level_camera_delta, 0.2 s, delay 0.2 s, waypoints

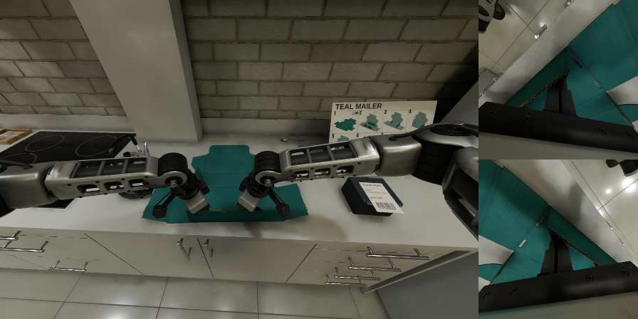R 31 452 288, -15 97 16, -57 5 -82, 2. L -117 456 284, 14 98 16, -57 -5 82, 2. Base. Head 0 41. Camera 1324, 0 66 75, 100 0 0

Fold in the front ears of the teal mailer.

R540500520499607505498 L459498521501390494498 B500500500 E503499
